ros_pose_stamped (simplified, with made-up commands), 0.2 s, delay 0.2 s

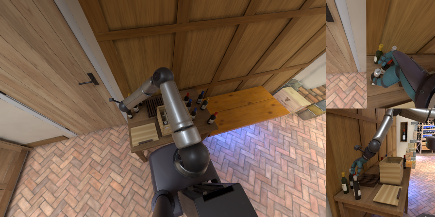R 618 302 206, 18 35 -92, 89 -46 0, 48, tips 15 15 125, 24 78 126, 6 78 125, -10 40 66, -22 39 60. Base. Camera 12 138 991, 53 -15 -84, -26 -97 0
pose: {position: {x: 0.6182, y: 0.3015, z: 0.2063}, orientation: {x: -0.836, y: -0.509, z: -0.173, w: 0.106}}
gripper: {position: 0.0480}
thumb: {thumb_x: 0.0153, thumb_y: 0.0153, thumb_z: 0.1248}
index: {index_x: 0.0239, index_y: 0.0784, index_z: 0.1256}
middle: {middle_x: 0.0061, middle_y: 0.0783, middle_z: 0.1252}
ring: {ring_x: -0.0100, ring_y: 0.0403, ring_z: 0.0658}
little: {little_x: -0.0216, little_y: 0.0391, little_z: 0.0597}
base: {forward: 0.0000, left: 0.0000, turn_left: 0.000}

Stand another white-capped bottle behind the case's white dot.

pose: {position: {x: 0.6208, y: 0.3039, z: 0.2027}, orientation: {x: -0.838, y: -0.506, z: -0.174, w: 0.105}}
thumb: {thumb_x: 0.0154, thumb_y: 0.0151, thumb_z: 0.1248}
index: {index_x: 0.0240, index_y: 0.0785, index_z: 0.1256}
middle: {middle_x: 0.0063, middle_y: 0.0785, middle_z: 0.1257}
ring: {ring_x: -0.0100, ring_y: 0.0404, ring_z: 0.0658}
little: {little_x: -0.0212, little_y: 0.0392, little_z: 0.0595}
base: {forward: 0.0001, left: -0.0001, turn_left: 0.000}
